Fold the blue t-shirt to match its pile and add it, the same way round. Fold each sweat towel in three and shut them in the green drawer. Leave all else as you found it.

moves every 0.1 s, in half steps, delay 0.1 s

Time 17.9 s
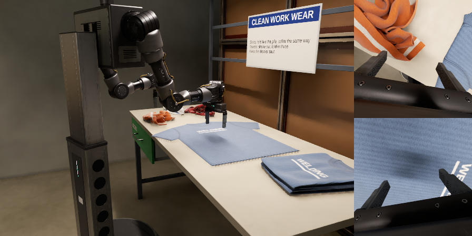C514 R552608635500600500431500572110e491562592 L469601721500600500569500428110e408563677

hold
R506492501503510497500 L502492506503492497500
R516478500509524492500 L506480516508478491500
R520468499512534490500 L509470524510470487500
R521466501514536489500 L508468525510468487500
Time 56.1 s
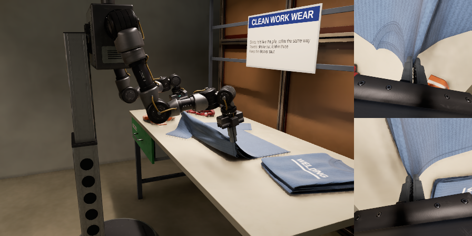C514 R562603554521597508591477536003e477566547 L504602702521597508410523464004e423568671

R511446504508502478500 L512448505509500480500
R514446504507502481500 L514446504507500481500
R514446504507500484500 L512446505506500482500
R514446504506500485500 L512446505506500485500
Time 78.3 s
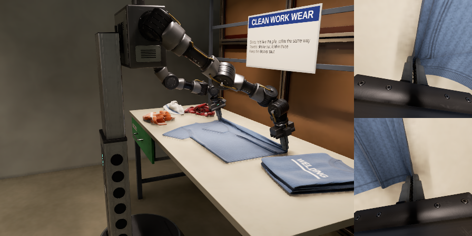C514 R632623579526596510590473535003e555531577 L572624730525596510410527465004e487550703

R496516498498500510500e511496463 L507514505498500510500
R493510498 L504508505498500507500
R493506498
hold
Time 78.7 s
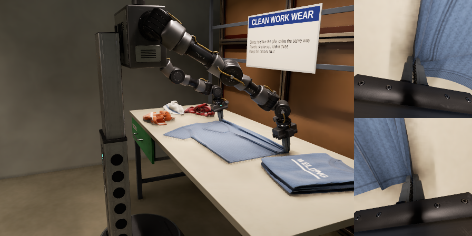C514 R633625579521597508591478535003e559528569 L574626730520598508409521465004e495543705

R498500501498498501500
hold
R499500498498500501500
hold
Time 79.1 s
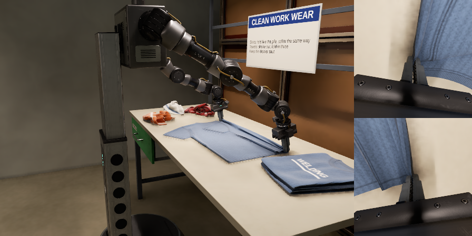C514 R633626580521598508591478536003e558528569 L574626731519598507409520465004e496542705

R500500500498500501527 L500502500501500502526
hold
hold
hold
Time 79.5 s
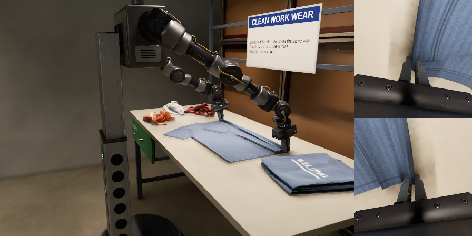C514 R633626579520598507591479536015e558528569 L574626731519598508409520465016e496542705

L497502500498500501500
R500500500
hold
L500502500
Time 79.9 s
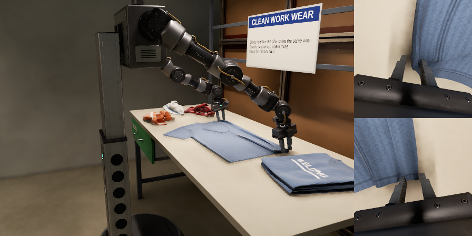C514 R633626579520598507591479536030e558528569 L574626731518598507409519464030e496542705

hold
R507492502 L507494502
R515480506 L515482506
R519468507e484522506 L515470506
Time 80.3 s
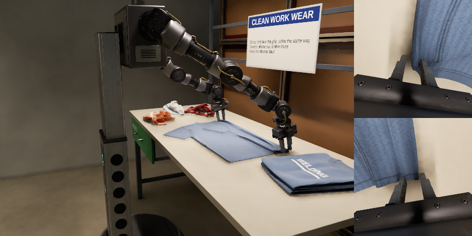C514 R633625579520598507591479536030e558528569 L575626731518598507409519464030e497541706

R509464505e462550513 L510462502
R500460503e459550516 L501460502
R493446498e459546516 L496446498
R484432493 L484434493
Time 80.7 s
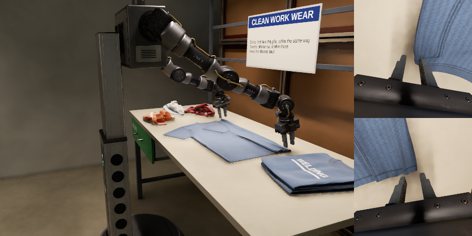C514 R636618580520598507591479536030e553535571 L577619732518598507409520464030e496541706

R479440494 L484438493
R486468496 L489468496
hold
hold
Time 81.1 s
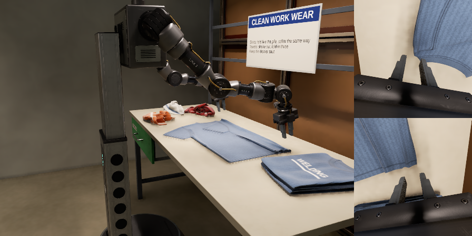C514 R633607579520598508591478536030e545543572 L574608731518598507409520464030e491547704

hold
hold
R464494494500500500529 L461492488500500500530
R429490489500500503500 L426486476498500501500
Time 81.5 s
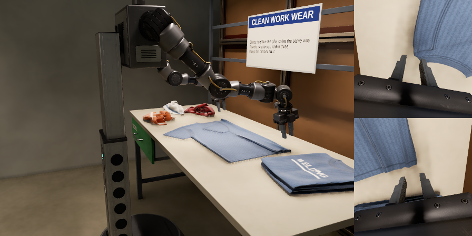C514 R633607579520598507591479536030e546543572 L575608731518598507409519464030e491547704

R405488488 L405486470
R405484488498500504500 L408482470500500503500
R407490488 L408486470498500504500
R413492489499500506500 L410488470498500504500
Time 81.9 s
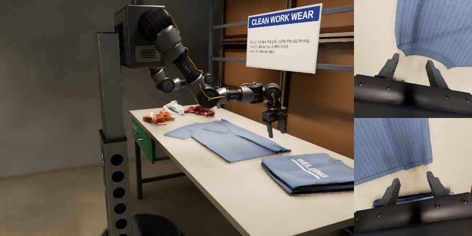C514 R619605577519598507591480536059e530555569 L560605726518598507409519464060e476559696

R410492489499500506500 L410490470498500504500
R409490487499500506500 L409488472499500506500
R406488487499500506500 L406486471499500506500e439524449
R409488487498500507500 L408486470498500504500e439520449
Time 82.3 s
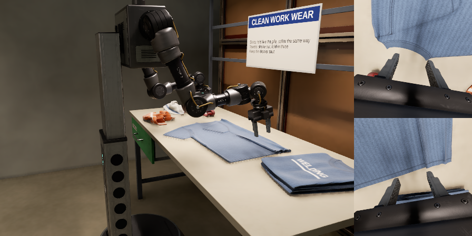C514 R598602575516599506592483536059e516564561 L539602720515599506408516464060e464566685

R409490487 L408486470498500504500
R409490487498500504500 L409486472498500504500
R409490487499500506500 L409486472498500504500
R409488487499500506500 L408486470498500504500
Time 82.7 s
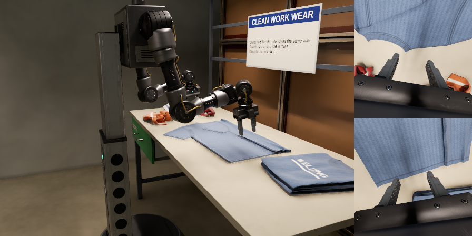C514 R580600572513599505592486536059e503568551 L521599714513599505408514464060e451569673

R409488487499500506500 L408486470499500506500e429502465
R415490488498500504500 L413488473499500506500e429502473
R445494493498500504500e459500479 L446492485e456500482
L479498494e487500490
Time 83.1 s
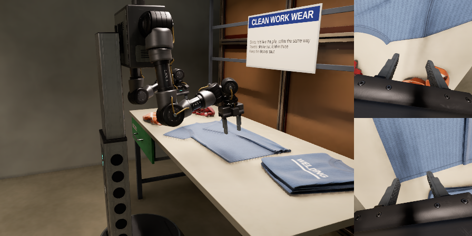C514 R561597569511599504593489536059e490569541 L502596708510599505407511464060e437570665

L500500500498500501500
hold
L503500500
R496500498500502500481 L497502497500498500480
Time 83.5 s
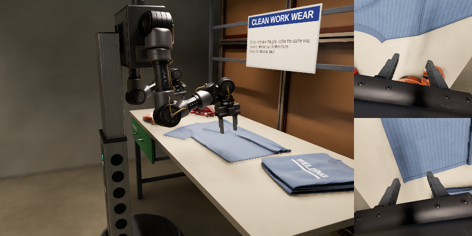C514 R559597569509600504593490536059e488569541 L500596707510599504407511464060e436570663

R495510494501514502500 L493514482499488498500
R495524488501528502500 L493526467497476497500
R499530486501536502500 L494534458497470497500
R497530484503536503500 L491534458497468497500
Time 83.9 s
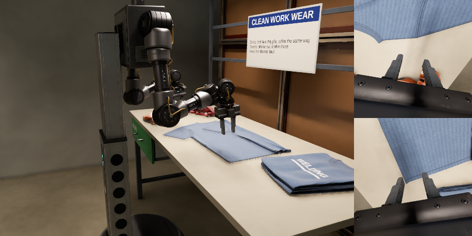C514 R558599568509600504596491527040e487569540 L499598703510599504411511456040e432570662

R496530485503534503500 L490534459497470497500
R494530487501534504500 L491534458496470495500
R496528485500536503500 L492534460496470495500
R499528486501536502500 L491534458496470495500
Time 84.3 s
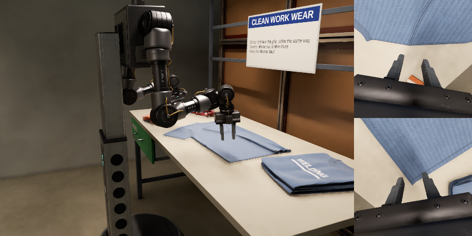C514 R558605565507600503600492505040e484570541 L497605696511599505421512439040e422569663

R499530486501536502500 L491534458497470497500
R496530485503536503500 L492532460496470498500
R496530485501536504500 L492534460495470497500
R495528488500534503500 L491532458495470497500
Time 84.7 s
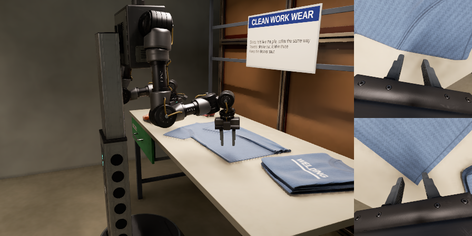C514 R557612562506600502597495475040e483570542 L495613686513599506439512422040e413569671

R498520488501532502500 L489524462496468498500
R496514493501532502500 L488514466496466501500
R498512494500532503500 L487510469495464504500
R498512494498530501500 L489510468494464505500
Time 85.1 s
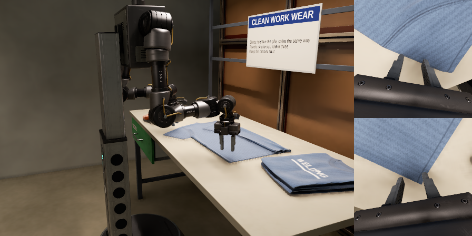C514 R556617559504600502588497452040e482570544 L493618678512599506459511409040e410568682

R499510493498530501500 L489510468494464505500
R499510496500530503500 L489510468495466504500
R499510496501530502500 L487508469495466504500
R499510496501530502500 L487508469495466504500
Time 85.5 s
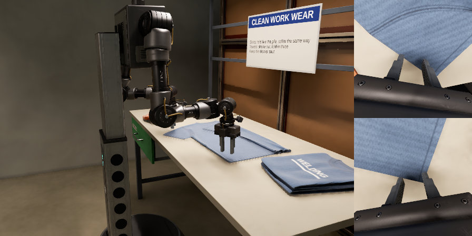C514 R556619558503600501575498434040e483570543 L491620671508600505484506402040e411568685

R498510494500530503500 L489510468495466504500
R498510494500532503500 L489510468495464504500
R498512494498532501500 L489508468495464504500
R498512494498530501500 L488508466494466505500
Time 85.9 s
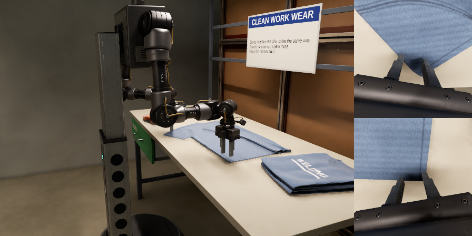C514 R556621557501600500558500419040e484570544 L488622665504600503509503400040e412568686

R498510494500530503500 L489510468494466505500
R498512494501528502500 L487512469495468504500
R497518497500518500500 L493518479498478501500
R498524501 L498524494
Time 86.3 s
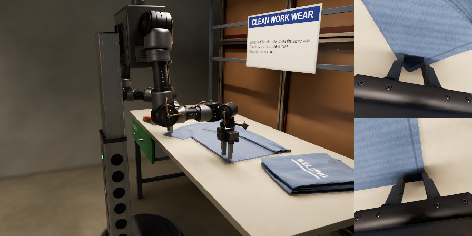C514 R555623556500600500541500409040e485570544 L486624659500600500531500405040e413568684

R500518503 L500518500
R500506500500500500500
hold
hold
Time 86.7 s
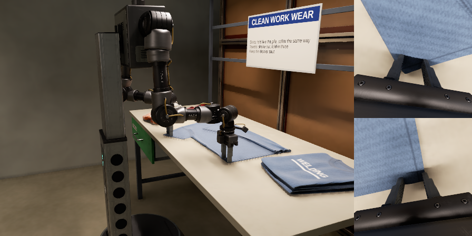C514 R555627556500600500536500407040e484571549 L486627657500600500537500407040e413568685

hold
R501502502
R501504502 L500504503
R500506500 L498506501
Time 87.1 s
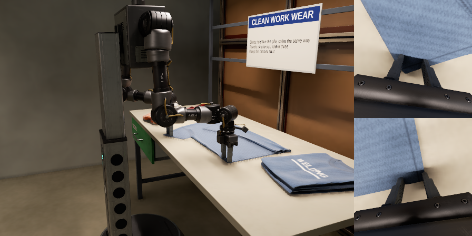C514 R555627556500600500537500407040e484571549 L486627657500600500537500407040e413568685

R500506500500500500490 L500506500500500500490
R500508500500500500490 L500506500500500500490
R500506500500500500490
L500506500500500500503
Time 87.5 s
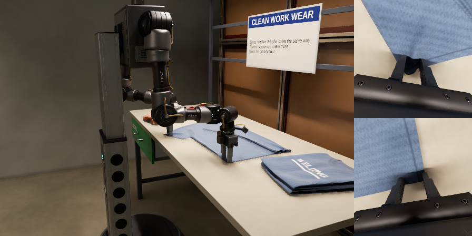C514 R555628556500600500536500407040e484571550 L486628657500600500537500407030e413568685

R500506500498500501494 L500506500501500502495
hold
hold
R499506498501500502500
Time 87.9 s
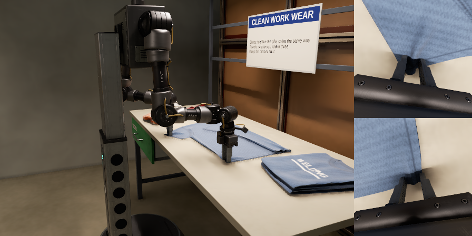C514 R555628556501600499537499407025e484571549 L486628657500600500537500407026e413568685

R499506498501500502492 L498506501498500501492
hold
R500506500500500500493 L500504500500500500493
hold
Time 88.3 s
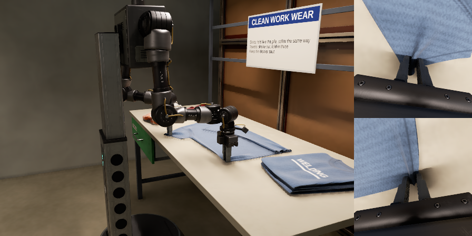C514 R555628556500600500536500407017e484571550 L486628657500600499537499407018e413568684

R498506501498500501495 L501506502500500500494
R498504501498500501495 L500506500500500500494
R499506498 L500506500
hold
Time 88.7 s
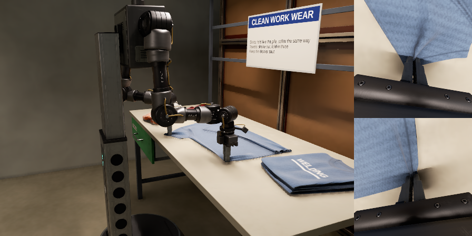C514 R555628556500600500536499407005e484571549 L486628657500600499537499407004e413568684

hold
L500504500
hold
L500506500
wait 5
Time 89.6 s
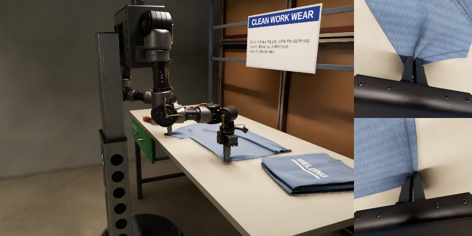C514 R555628556501600500536500407005e484571550 L486628657500600499537499407004e413568684

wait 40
R500508500
hold
R499506498
hold
hold
R502496499501500502500 L503486503505502496500
R503486500503500500500 L505464503506502492500
R506476501502500499500 L511452507505502488500
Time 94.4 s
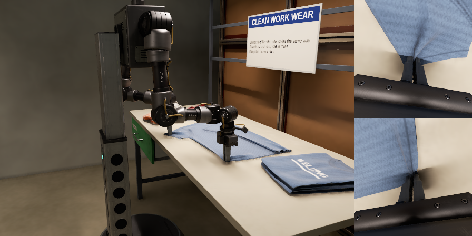C514 R555628556500600500537500407005e484571549 L485627657501600500537500407004e413568686

R505474503 L515448508506500485500
R508474504500500497500 L518450509506500485500
R511476504 L525452511504500486500
R515476506502500499500 L531454513505500488500
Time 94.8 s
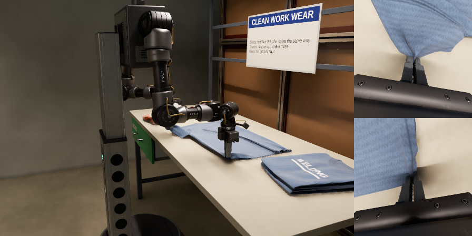C514 R556623556501600501537500407005e486570544 L488617658510599505536501407004e417567697

R516478507502500499500 L537454516507500486500
R518480506 L541458518506500485500
R519480507500500497500 L544462518504500486500
R520482509 L548464520504500486500
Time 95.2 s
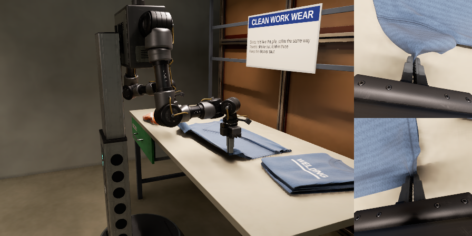C514 R559618558502600501537500407005e489569541 L495608661520598509536501407004e423567703

R523484509502500499500 L550468523505500488500
R525486508502500499500 L553472523504500492500
R526486510 L557474525
R527488511 L559480524500500500500
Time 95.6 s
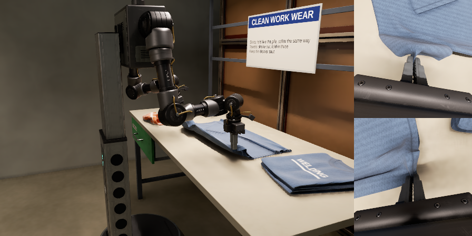C514 R564614560504600502537501407005e494569541 L506600666530595512536501407004e430567705

R527492511 L561484527500500503500
R527494511 L563488529498500504500
R527496511 L563492529499500506500
R529498513498500501500 L564496527499500506500
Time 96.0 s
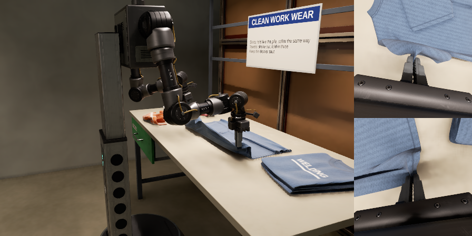C514 R570612562504600502537501407005e500568542 L519596672528595511536500407004e436569695

R529500513498500504500 L564500527499500506500
R527502511498500507500 L563504529496500508500
R527502511496500511500 L561508527496500511500
R527506511495500512500 L560514526496500514500
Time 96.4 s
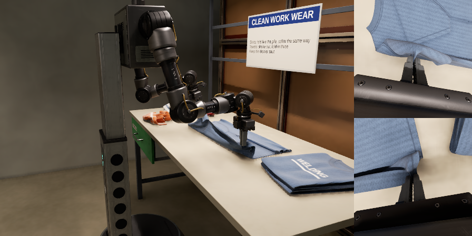C514 R576612564501600501537501407005e507567546 L532596678523597509536501407004e448569688

R526508510495500512500 L559518527496500514500
R525510511496500514500 L554522525495498512500
R523510509494500515500 L550524523495498512500
R520512509493500514500 L548528523496500514500
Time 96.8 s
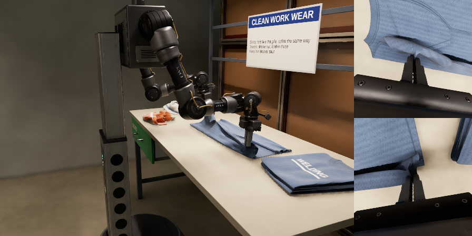C514 R581614566493600498537501407005e516564550 L543599683514599506536501407004e463566683

R519514507495500512500 L546532521494500515500
R519516507495500512500 L541536518494500515500
R518518506495500512500 L537538516496500514500
R515520506495500512500 L533540514495500512500
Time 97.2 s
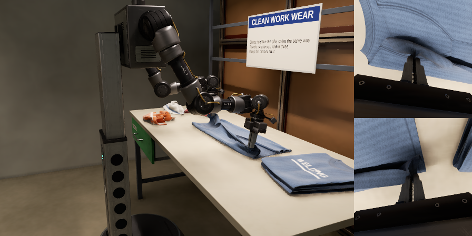C514 R585616568483598494536501407005e525560556 L553606687503600501536500407004e476561682

R514520504496500514500 L527542514495500512500
R511518504493500514500 L522544511495500512500
R508520504493500514500 L518546509496500514500
R506522501495500512500 L514548507496500514500
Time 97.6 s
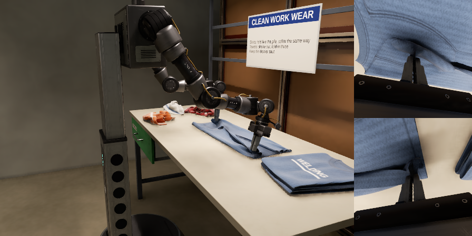C514 R589621570471595489536501407005e533554564 L560616690491600497536500407004e488554683

R504520502496500511500 L508544504495500512500
R501512502496500508500 L501526502496500508500
hold
hold
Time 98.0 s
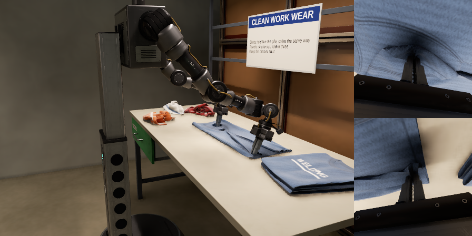C514 R590625570463592486536500407005e540548569 L562625691482598493536500407004e499544685

hold
hold
hold
R500502500 L501504502
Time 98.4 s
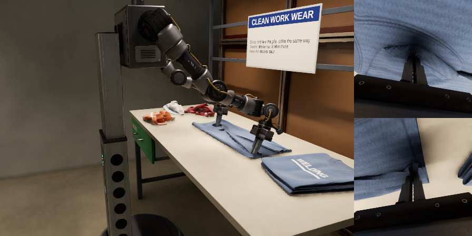C514 R589625570463592486536500407005e540548569 L562624691483598494536500407004e499545685

hold
hold
hold
R496496495501500494500 L488488495504498492500
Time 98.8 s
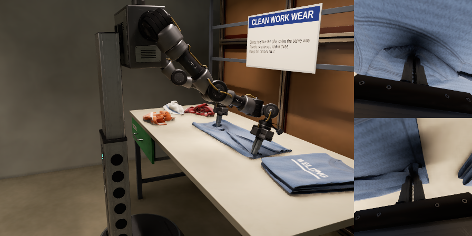C514 R589625570463592486536500407005e540548569 L562625691482598494536500407004e499544685

R492492494502500490500 L474474488506498485500
R485488492505500488500 L459464482506498482500
R481484493507500486500 L458458480506500482500
R481486493505500488500 L456460482507500481500
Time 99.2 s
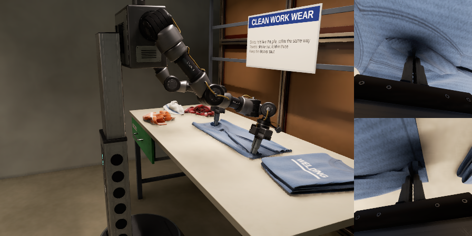C514 R588624569469594488536500407005e535553565 L558620689491600496537500407004e486555682

R484486493504500486500 L459460482509500482500
R486486493504500486500 L458460480507500484500
R485486494505500488500 L458458480506500482500
R484486493505500488500 L456458482507502481500
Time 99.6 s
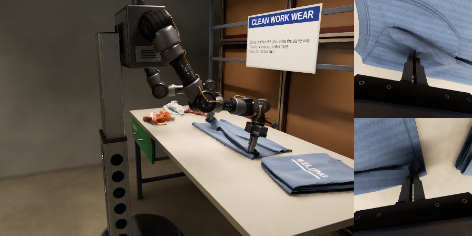C514 R585621568479597491536500407005e525559558 L549612685504600502537500407004e469564681

R482486491505500488500 L456458482507502481500
R482486494507500486500 L456458482507500481500
R485484494506500485500 L458460483506500482500
R484484493504500486500 L456466482507500484500
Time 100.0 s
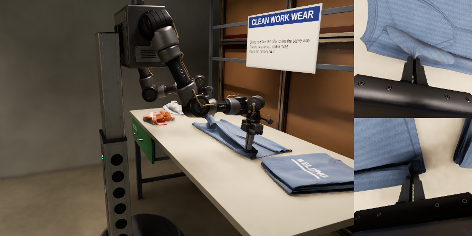C514 R581617566488599496536501407005e518563552 L540603681519598507537500407004e455568685

R484486493505500488500 L454474479506500485500
R484488493505500488500 L450486477504500489500
R482490491504500489500 L447498477502500493500
R481492490501500492500 L446506475502500496500
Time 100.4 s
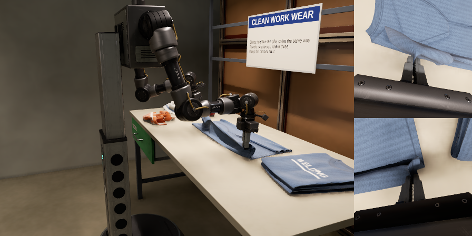C514 R578614565498600500536501407005e510566548 L530597677529595512537500407004e444569695

R478494489502500493500 L446510475500500497500
R478496489 L448516475
R477498488502500496500 L451526478498500501500
R478502489 L454534479498500504500
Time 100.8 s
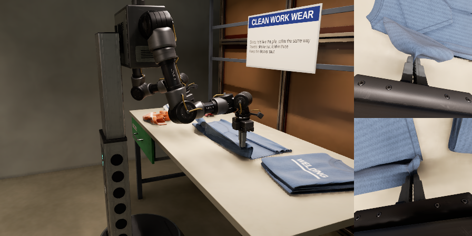C514 R574613562503600501536500407005e503567544 L519599672532594513537500407004e437567704

R478508489502500499500 L454536479498500504500
R481512490 L454536479498500504500
R480514491 L455536480498500504500
R486510493 L463528484498500504500
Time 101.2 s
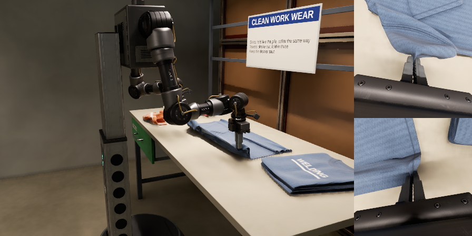C514 R569614560505600502536501407005e498568543 L509606668529595512537500407004e433566709

R492506496
L495504497
hold
hold
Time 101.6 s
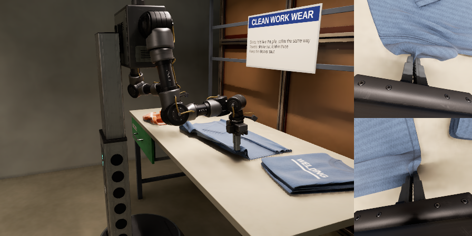C514 R567616559505600502536500407005e496569543 L505610665528595511537500407004e432565711

hold
R500498500 L500498500
hold
R500498500
